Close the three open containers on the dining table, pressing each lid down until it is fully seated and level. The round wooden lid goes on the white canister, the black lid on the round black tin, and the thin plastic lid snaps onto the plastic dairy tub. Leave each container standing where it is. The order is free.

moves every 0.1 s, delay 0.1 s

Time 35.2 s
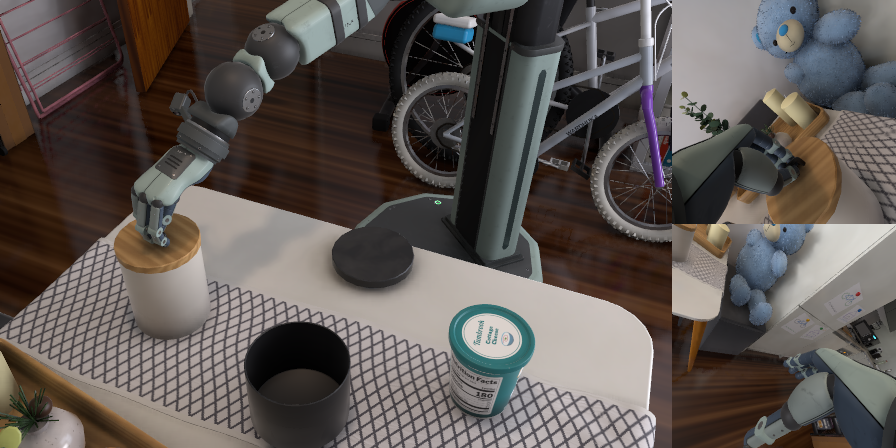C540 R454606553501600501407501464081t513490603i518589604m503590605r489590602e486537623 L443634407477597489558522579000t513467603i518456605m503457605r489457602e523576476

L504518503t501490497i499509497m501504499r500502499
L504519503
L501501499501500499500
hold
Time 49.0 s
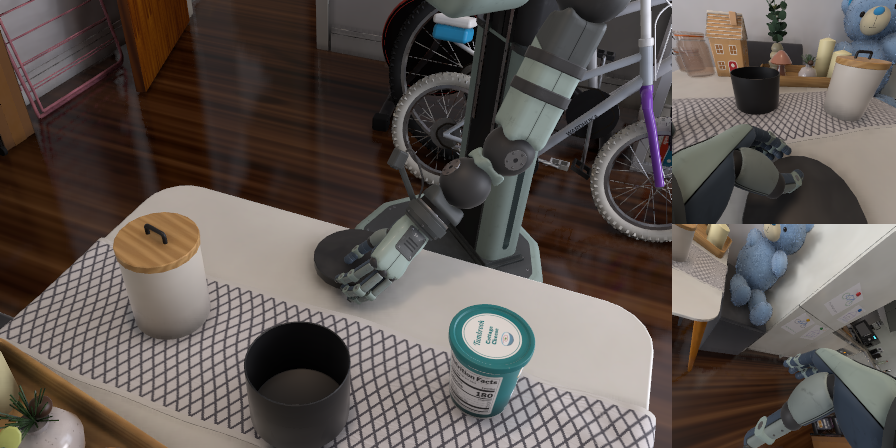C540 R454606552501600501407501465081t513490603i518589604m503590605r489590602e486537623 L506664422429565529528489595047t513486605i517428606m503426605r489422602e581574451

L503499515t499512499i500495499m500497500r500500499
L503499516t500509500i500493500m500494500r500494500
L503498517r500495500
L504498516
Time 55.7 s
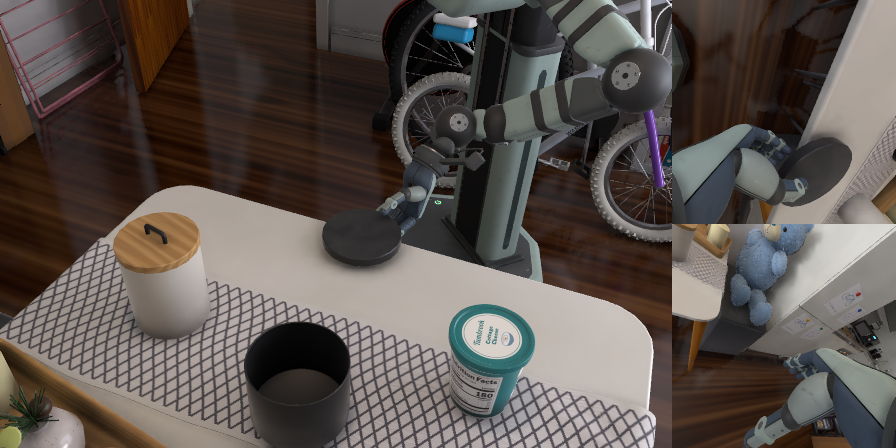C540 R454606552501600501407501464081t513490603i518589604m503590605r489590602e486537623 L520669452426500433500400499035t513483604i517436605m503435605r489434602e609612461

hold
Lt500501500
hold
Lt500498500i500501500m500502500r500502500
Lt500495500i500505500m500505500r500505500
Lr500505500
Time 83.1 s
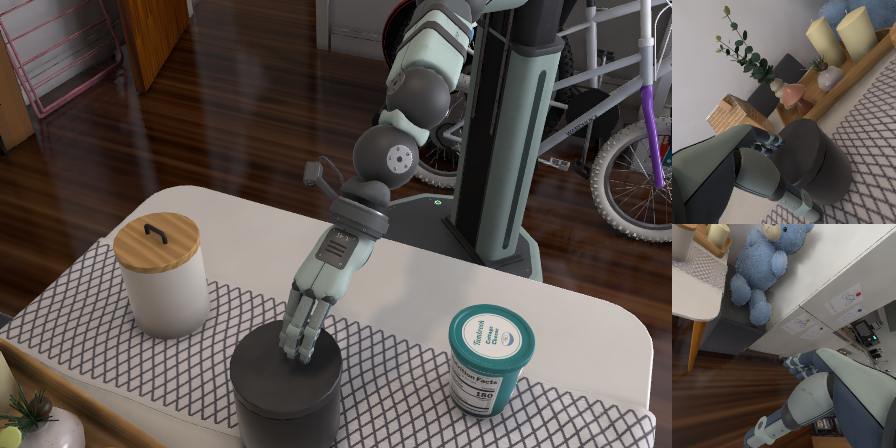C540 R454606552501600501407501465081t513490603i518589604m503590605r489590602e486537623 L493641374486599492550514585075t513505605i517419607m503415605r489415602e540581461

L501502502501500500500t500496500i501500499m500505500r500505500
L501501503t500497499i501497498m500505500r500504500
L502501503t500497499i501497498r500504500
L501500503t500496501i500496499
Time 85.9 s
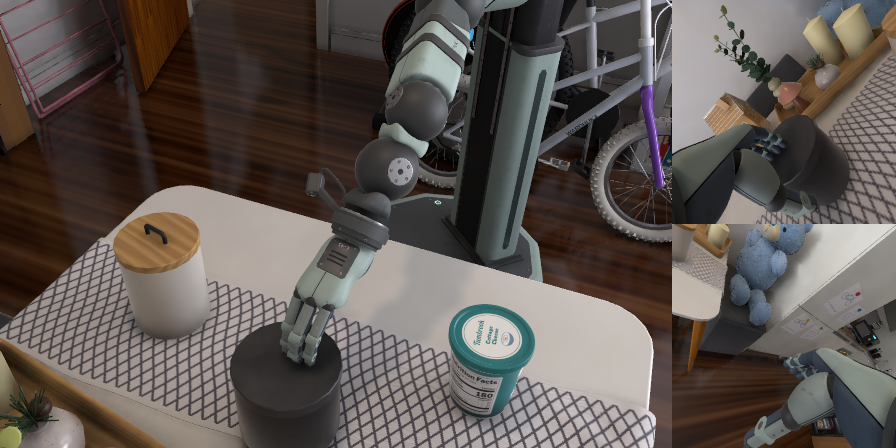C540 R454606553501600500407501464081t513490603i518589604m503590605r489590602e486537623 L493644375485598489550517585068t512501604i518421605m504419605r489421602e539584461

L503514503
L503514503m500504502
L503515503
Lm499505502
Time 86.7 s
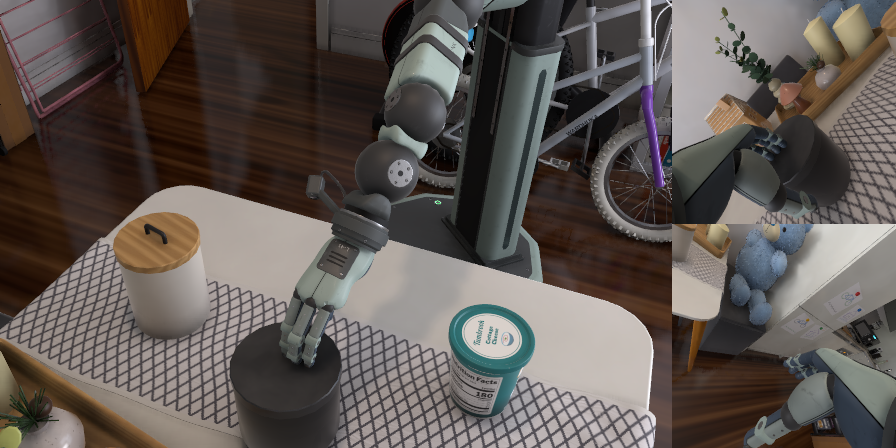C540 R454606553501600500407501465081t513490603i518589604m503590605r489590602e486537623 L493645375484598487550519585068t512501604i518421605m503418604r489421602e538584462

hold
L505520503m500508503
L505521503m500509503
L500503497500500500500
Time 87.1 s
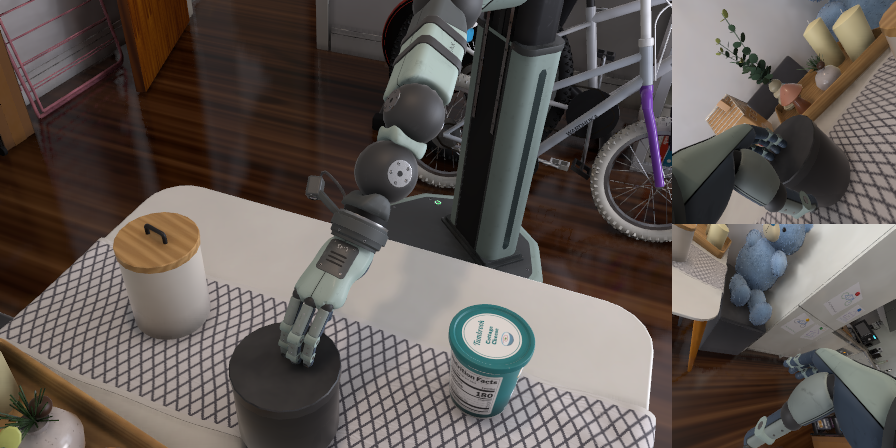C540 R454606553501600500407501464081t513490603i518589604m503590605r489590602e486537623 L493645374484598486550521584067t512501604i518421605m503420605r489421602e538585462

Lm500510503
Lm500505501
Lm501501501
Lm501500501
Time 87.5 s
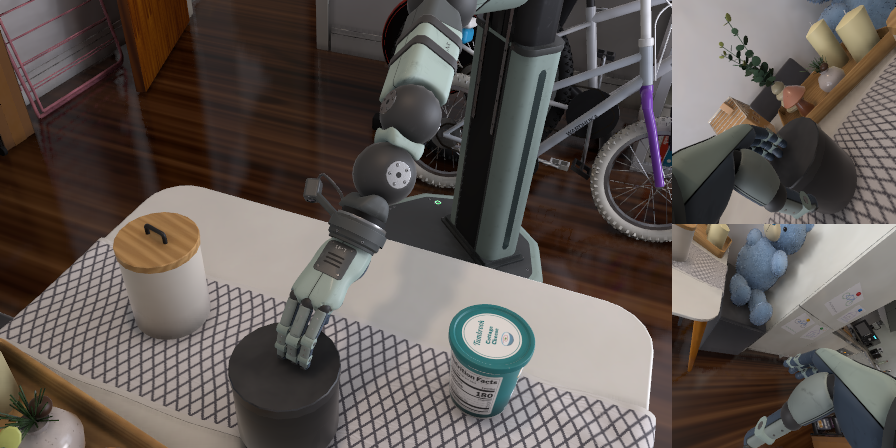C540 R454606552501600501407501465081t513490603i518589604m503590605r489590602e486537623 L492644373483597484550522584064t512501604i518421605m503426606r489421602e537583463

Lm500499501
L502506503t500498500i500501500r500501500
L504498504503500499500t500502500i500498500m500496500r500497500
L507487507t500506500i500494500m500492500r500494500
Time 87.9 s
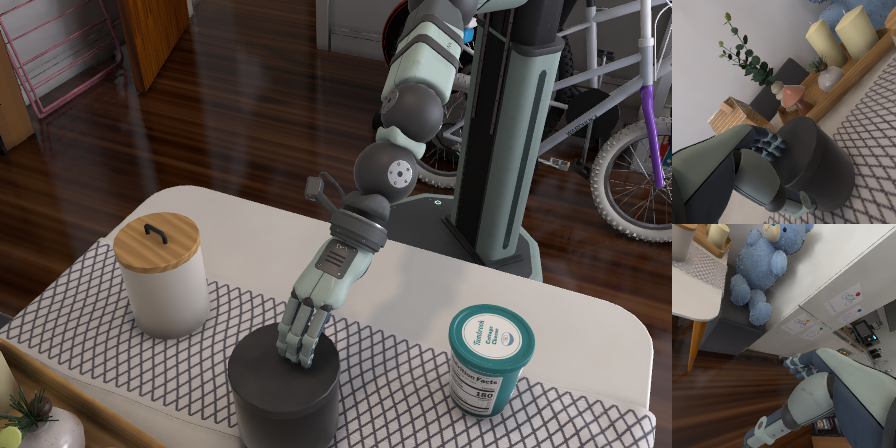C540 R454606552501600501407501465081t513490603i518589604m503590605r489590602e486537623 L493644374484598486550520584065t513500604i518421605m503423606r489421602e537582463

L513477513503499498500t500509499i500491500m500488499r500490500
L521469522503498498500t500508499i500492499m500489499r500491500
L527468528503499498500m500494499
L529472529503499497500
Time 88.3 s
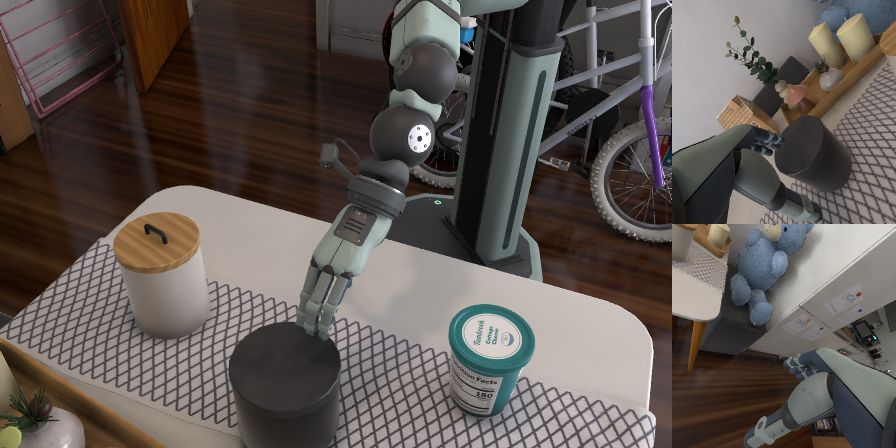C540 R454606552501600501407501465081t513490603i518589604m503590605r489590602e486537623 L501633381486599490549516586080t512510603i518413605m503411605r489410602e531566471

L529476527503498497500
L529478526502498497500e492477520
L527480525502499497500e494481518
L523482523502499498500e498483514
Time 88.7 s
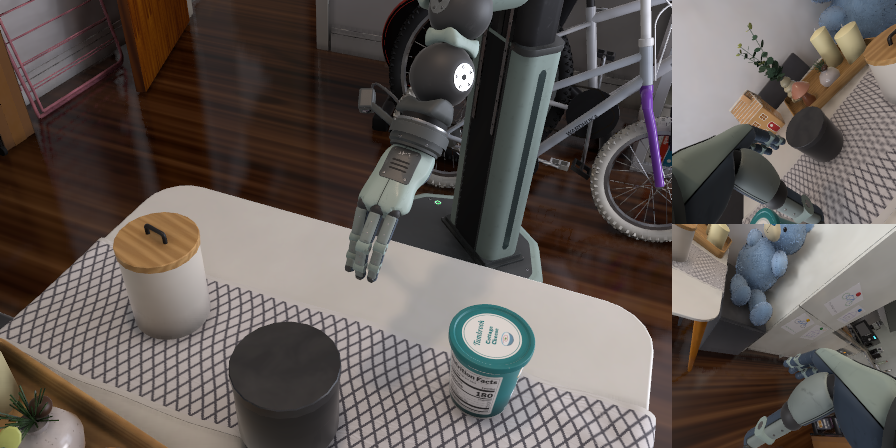C540 R454606552501600501407501464081t513490603i518589604m503590605r489590602e486537623 L514623393491599492547511587080t512510603i518414605m503410605r489409602e528555480

L519486519502499499500e500487510
L514490514502499499500
L508494507
hold
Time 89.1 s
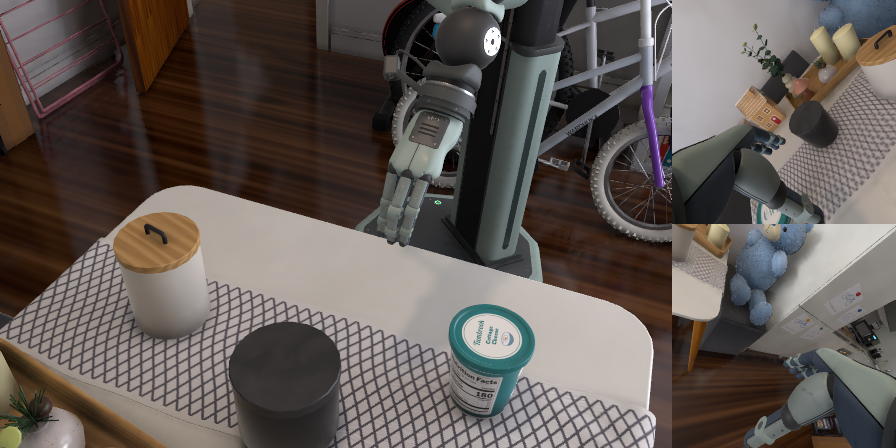C540 R454606552501600501407501465081t513490603i518589604m503590605r489590602e486537623 L520619398492600495546508588080t512510603i518414605m503410605r489409602e529550483

L501499501
hold
hold
hold
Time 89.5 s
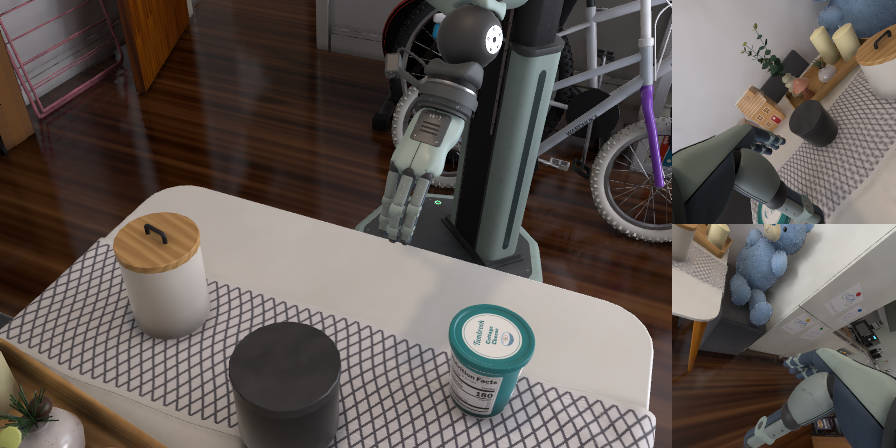C540 R454606552501600501407501464081t513490603i518589604m503590605r489590602e486537623 L520619398492600495546508588080t512510603i518414605m503410605r489409602e529550483

hold
hold
hold
hold
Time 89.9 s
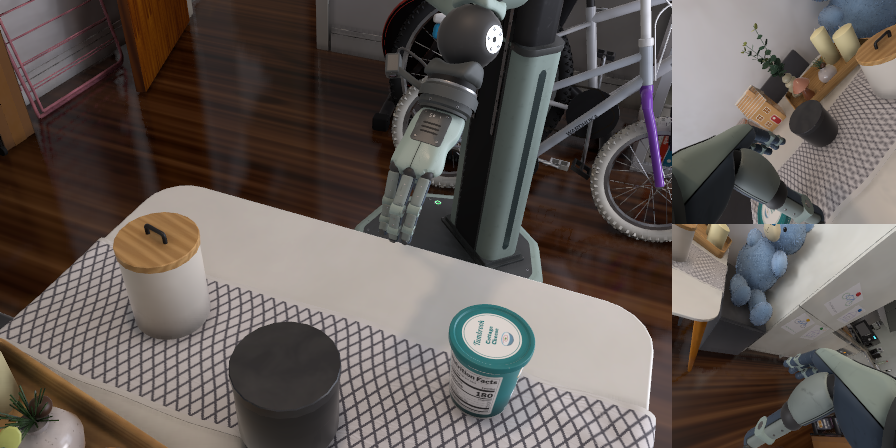C540 R454606552501600501407501465081t513490603i518589604m503590605r489590602e486537623 L520619398492600495546508588080t512510603i518414605m503410605r489409602e529550483

hold
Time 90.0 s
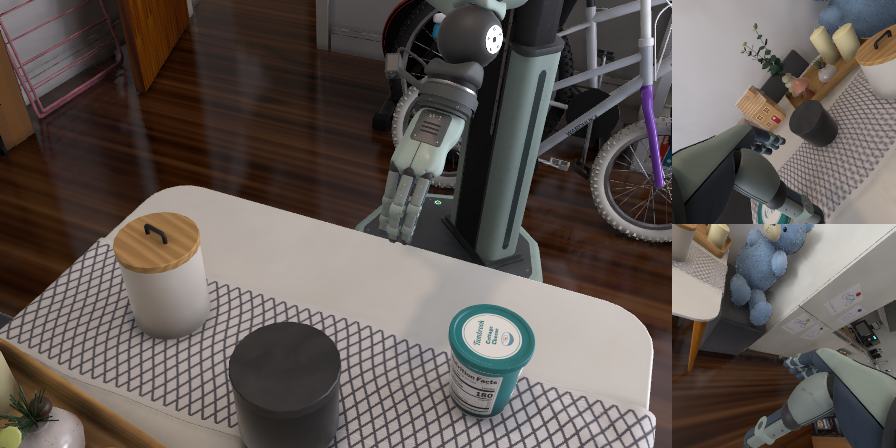C540 R454606552501600501407501465081t513490603i518589604m503590605r489590602e486537623 L520619398492600495546508588080t512510603i518414605m503410605r489409602e529550483

hold
hold
hold
hold
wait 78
done
